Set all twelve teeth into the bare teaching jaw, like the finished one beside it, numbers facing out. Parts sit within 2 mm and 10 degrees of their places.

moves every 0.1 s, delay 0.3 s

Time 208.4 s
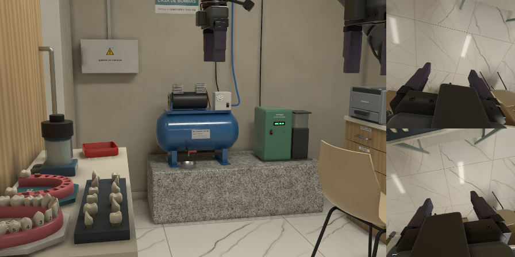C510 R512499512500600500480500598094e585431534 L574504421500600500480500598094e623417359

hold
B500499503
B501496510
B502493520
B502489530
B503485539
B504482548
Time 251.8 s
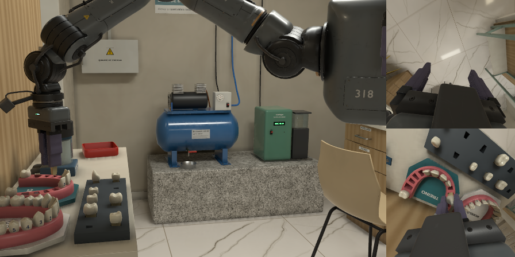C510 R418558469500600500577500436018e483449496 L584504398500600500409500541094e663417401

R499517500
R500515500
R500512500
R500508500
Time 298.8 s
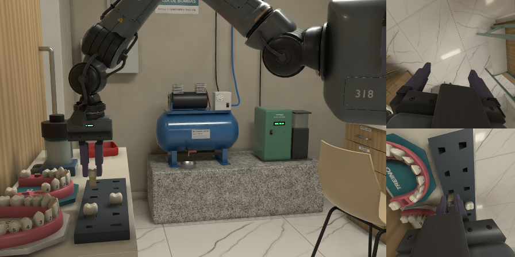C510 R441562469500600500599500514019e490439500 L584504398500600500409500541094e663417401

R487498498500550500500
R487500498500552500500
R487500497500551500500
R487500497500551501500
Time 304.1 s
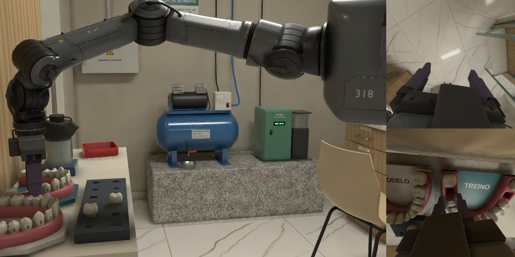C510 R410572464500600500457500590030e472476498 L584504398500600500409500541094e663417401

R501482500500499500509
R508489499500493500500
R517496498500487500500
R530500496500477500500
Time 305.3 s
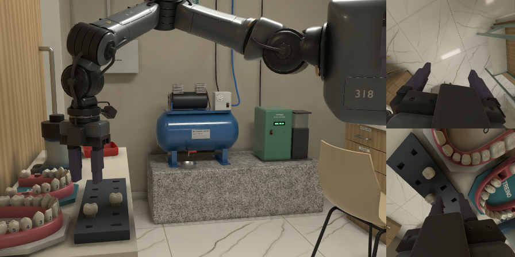C510 R444564459500600500402500518039e479466516 L584504398500600500409500541094e663417401

hold
R501500500500499500500
R500500500
hold
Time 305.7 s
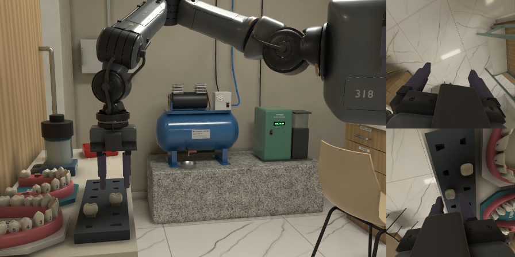C510 R457566457500600500401500483039e481462518 L584504398500600500409500541094e663417401

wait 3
R500504499
R500509499
R500512499
R500513500
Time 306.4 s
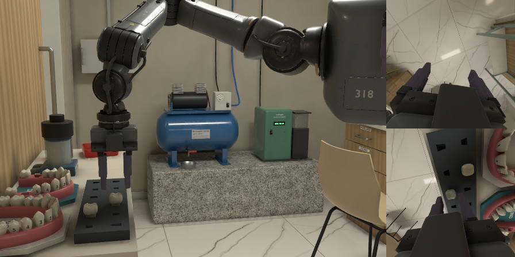C510 R457566457500600500402500483039e481462518 L584504398500600500409500541094e663417401

R500511500
R500509500
R500506500
R500503499
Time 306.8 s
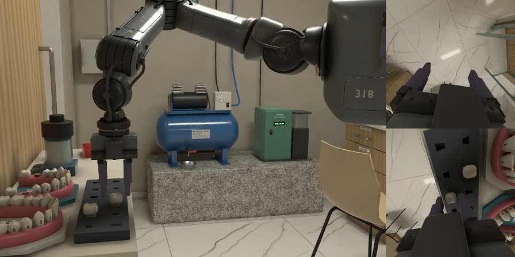C510 R457570456500600500402500483039e480466517 L584504398500600500409500541094e663417401

hold
hold
R500500500500500500477
hold
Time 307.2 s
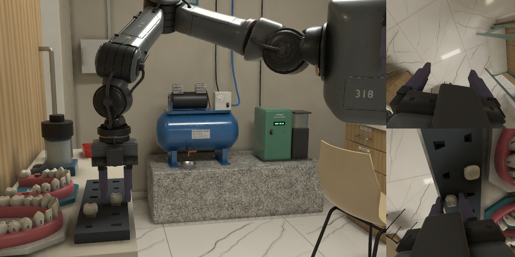C510 R457574456500600500402500483039e479468517 L584504398500600500409500541094e663417401

hold
hold
hold
hold
hold
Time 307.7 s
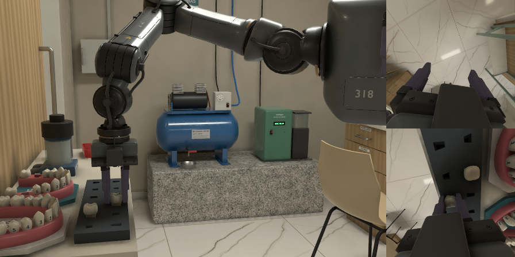C510 R457574456500600500402500483027e479468517 L584504398500600500409500541094e663417401

hold
R500493500
R500485500
R499478501
R498473501
R494471501500505499500e508482501
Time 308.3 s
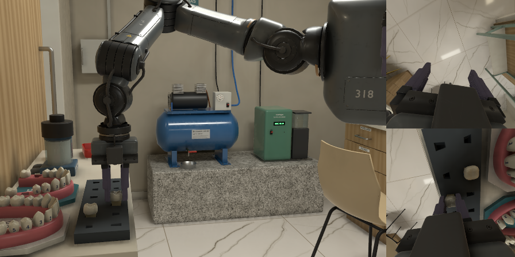C510 R457573456500600500402500483026e479467517 L584504398500600500409500541094e663417401

R486473501500512499500
R472480503500522500500
R459487504500532500500
R450493505500539500500
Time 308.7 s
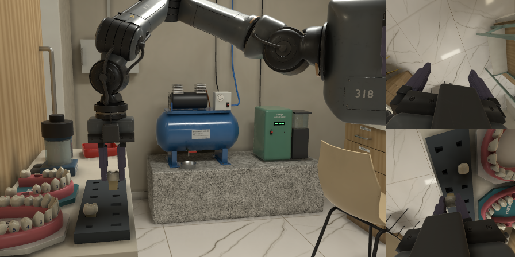C510 R455560457500600500401500488026e482460518 L584504398500600500409500541094e663417401

R446498505500543500500
R445501505501544500500
R445502506501543501500e490503464
R448502505500540501500e493499460
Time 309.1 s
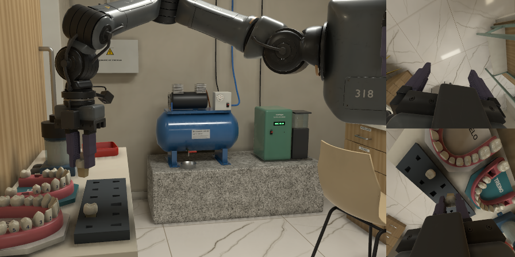C510 R436555458501600499408501539026e480462515 L584504398500600500409500541094e663417401

R454502503500536501500e493505461
R467502502500526501500
R480501501500515501500
R491501501500507501500
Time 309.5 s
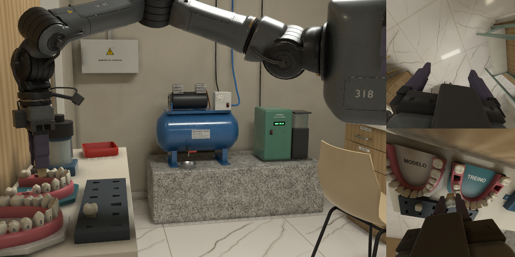C510 R415556461501600500443501582026e476465500 L584504398500600500409500541094e663417401

hold
hold
hold
hold
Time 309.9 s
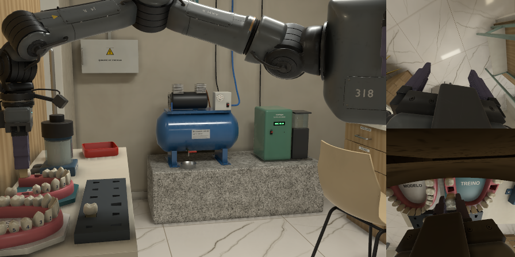C510 R405556462500600500468500595026e474468491 L584504398500600500409500541094e663417401

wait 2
R499506500
R499512500
R500517500
R500520500
R500520500
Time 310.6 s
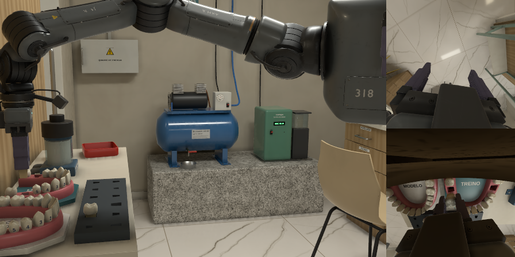C510 R405557462500600500468500595026e473468491 L584504398500600500409500541094e663417401

R500517500
R500514500
R500512500
R500509500
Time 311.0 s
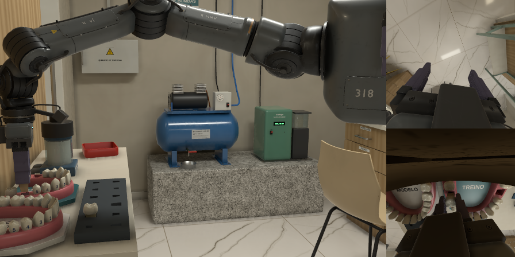C510 R405565462500600500468500595026e472472490 L584504398500600500409500541094e663417401

R500506500
hold
hold
hold
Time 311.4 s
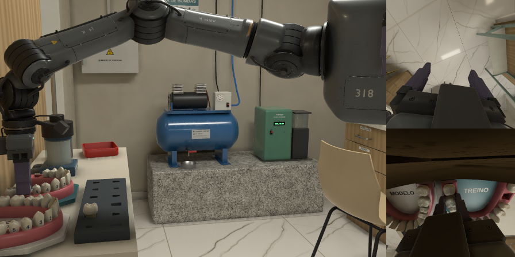C510 R405571462500600500468500595026e472475490 L584504398500600500409500541094e663417401

R500500500500500499510
hold
hold
hold
hold
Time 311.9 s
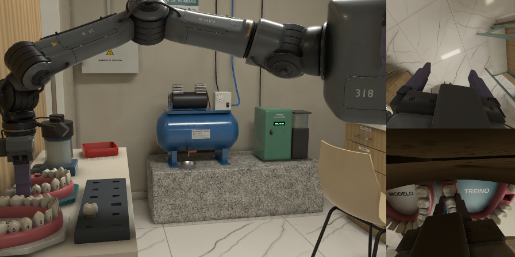C510 R405572462500600500468500595026e472475490 L584504398500600500409500541094e663417401

hold
hold
hold
R500493500
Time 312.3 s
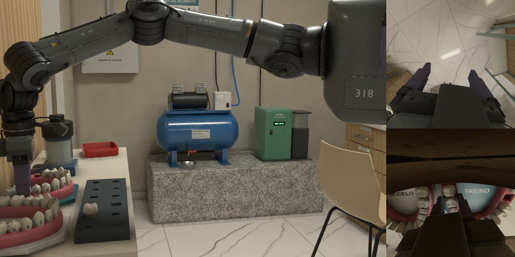C510 R405572462500600500468500595036e472475490 L584504398500600500409500541094e663417401

R500485500
R499481500
R500482500501499500503
R502489499501494500500
R505496497500486500500
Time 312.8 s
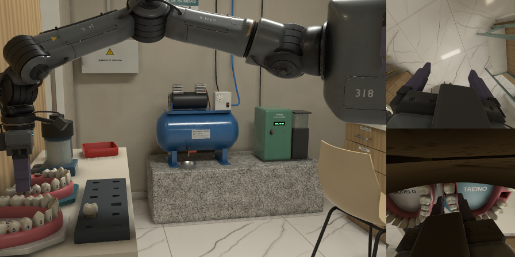C510 R405567462500600499468501595036e472474490 L584504398500600500409500541094e663417401

R509500496500473500500
R512500494500462500500
R515500492500454500500
R517500492500449500500
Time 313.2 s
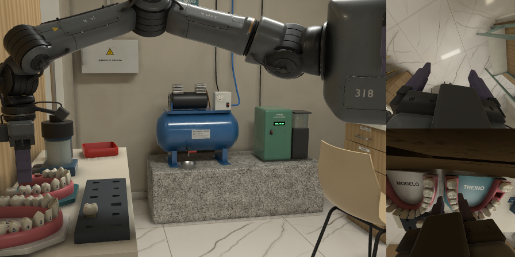C510 R406563461500600500453500588037e473470490 L584504398500600500409500541094e663417401

R517500492500447500500
R517500492500447500500
R517499491500447500500e509480494
R517500492500447500500
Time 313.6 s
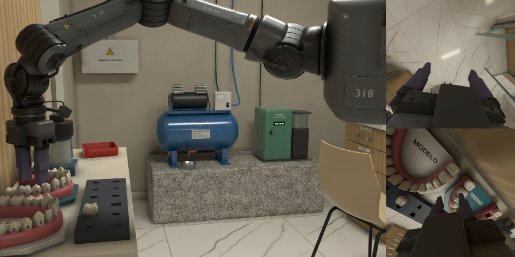C510 R413563457500600500406500535039e475464493 L584504398500600500409500541094e663417401

R517500492500447500500
R517500492500447499500
R516500491500448499500
R517500491500447500500
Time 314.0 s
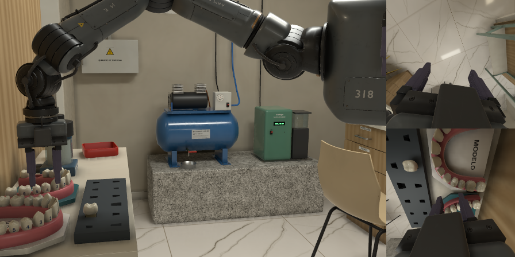C510 R421563454500600500410500455039e478456491 L584504398500600500409500541094e663417401

R517500492500447500500e511483484
R517501492500447500500e508488491
R517502492500447500500e503495502
R517502492500447500500e500499506
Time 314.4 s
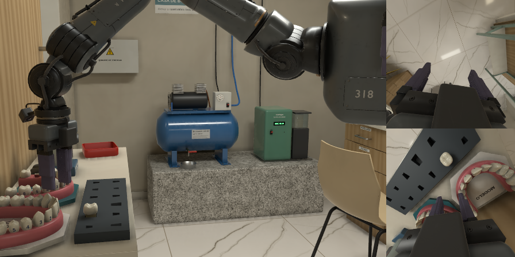C510 R427563450500600500461500408039e482449486 L584504398500600500409500541094e663417401

R517502492500447500500e501498504
R517502491500447499500e501498502
R516503491500447499500e500500503
R517504491500448500500e500501502
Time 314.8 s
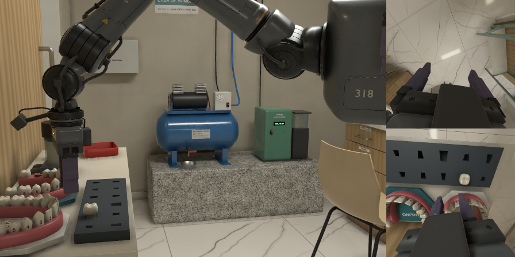C510 R436564446499600500550500413039e484446484 L584504398500600500409500541094e663417401

R516504493500451500500e500501502
R514503493500456500500e499501502
R509502495500468500500
R506502497500481500500e499500500
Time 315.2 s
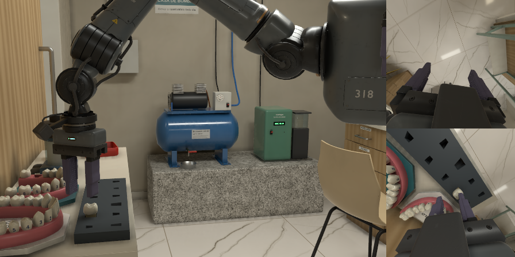C510 R442565443500600500594500466039e485446485 L584504398500600500409500541094e663417401

R503501499500491500500e498502502
hold
hold
hold
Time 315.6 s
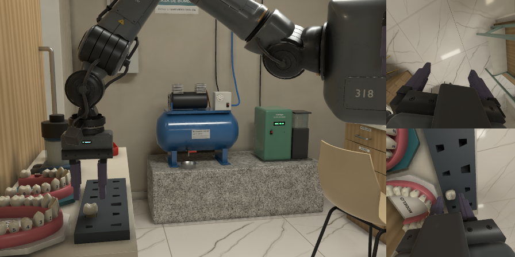C510 R447566440499600500599501516039e484446485 L584504398500600500409500541094e663417401

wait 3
R499504500
R499509501500500499500
R499512501
R500513500
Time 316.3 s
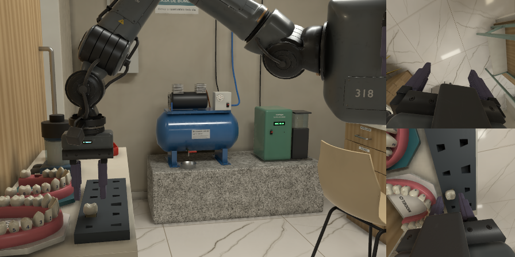C510 R447566440500600500598500518039e484446486 L584504398500600500409500541094e663417401

R500511499
R500508500
R499505500
R500503500
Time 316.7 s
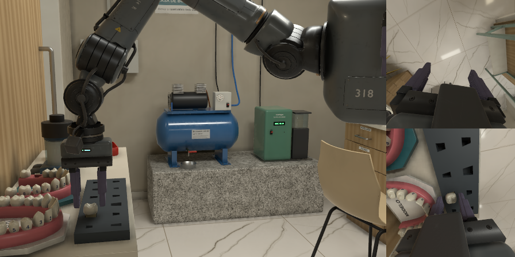C510 R446570441501600500598499518039e482449485 L584504398500600500409500541094e663417401

hold
hold
R500500500500500500478
hold
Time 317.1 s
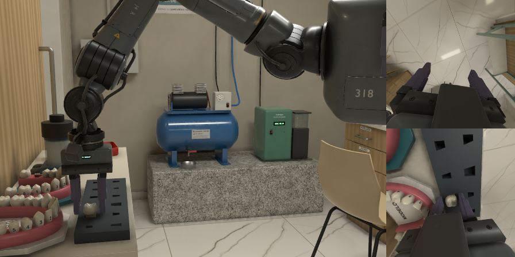C510 R446574441500600500598500518039e481451484 L584504398500600500409500541094e663417401

hold
hold
hold
hold
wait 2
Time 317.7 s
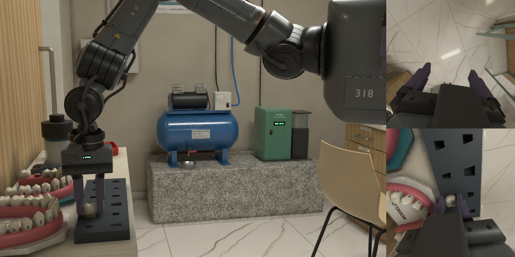C510 R447574440500600500598500518027e481451484 L584504398500600500409500541094e663417401

R500494500
R500486500
R499477500
R499472501500501500500
R498471502500506500500
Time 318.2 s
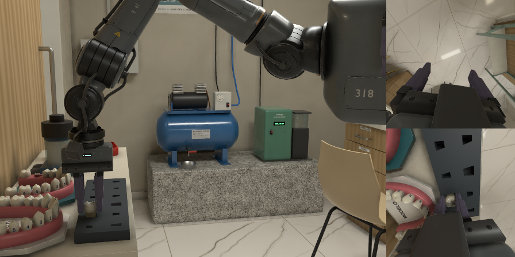C510 R447572440500600500598500518026e482450484 L584504398500600500409500541094e663417401

R496474506500514500500
R491480510500526500500
R487487515500537500500
R484494518500546500500
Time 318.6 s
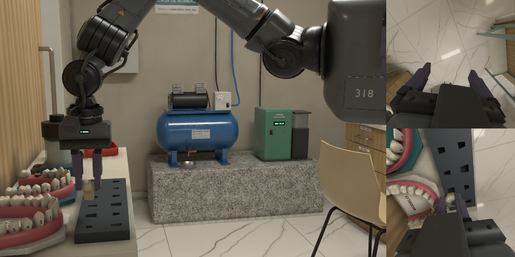C510 R446560441500600500599500511026e486444488 L584504398500600500409500541094e663417401

R482498520500550500500
R482500520501551500500
R482500520501551500500
R482500520500552500500
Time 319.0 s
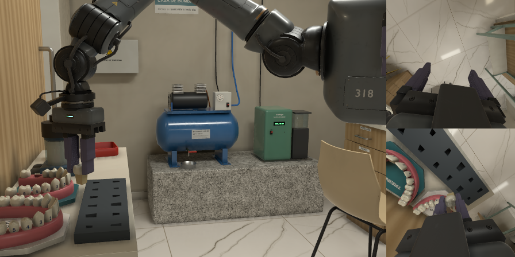C510 R441555447500600499592500461026e485445496 L584504398500600500409500541094e663417401

R482500521500552500500
R482500521500551500500
R482500520501551500500
R482500520501552500500
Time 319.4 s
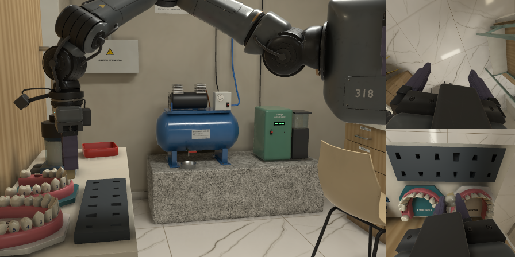C510 R433555456500600499537499407026e482452504 L584504398500600500409500541094e663417401

R483500520500552501500
R483500521500552500500
R482501521501551500500
R482500520501551500500e498506499
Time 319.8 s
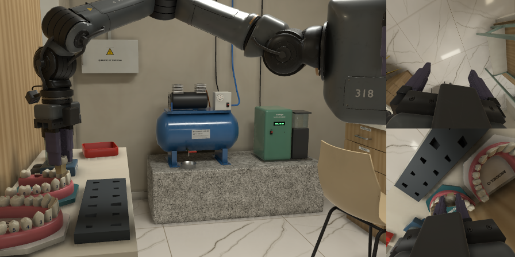C510 R424555466500600500451500413026e480459510 L584504398500600500409500541094e663417401

R482500520500552500500e498504498
R482500520500551500500e498503497
R482501520500551500500e497505495
R482501520501552500500e497505493
